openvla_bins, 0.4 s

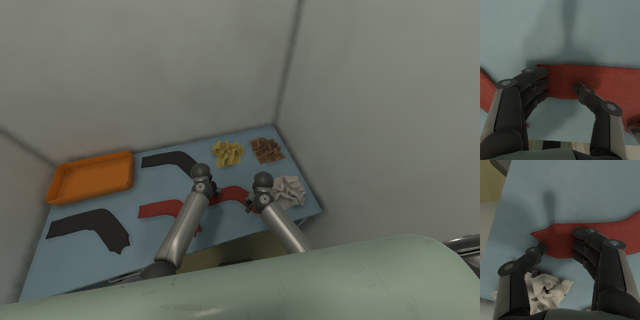R 84 214 831, -1 57 82, -83 -46 32, 41, tips 0 -31 145, 23 29 146, 0 29 146, -23 29 146. L -148 186 856, 0 59 81, 95 -26 18, 42, tips 0 31 145, 23 -28 147, 0 -29 147, -23 -29 147. Base. Head -9 54. Camera 1624, 0 -58 -81

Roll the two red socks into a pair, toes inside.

127 130 132 128 128 128 63 128 137 127 128 124 128 128 124 128 128 124 128 128 130 130 128 128 128 61 128 120 126 128 132 127 128 132 127 128 132 127 128 128 128 128 128
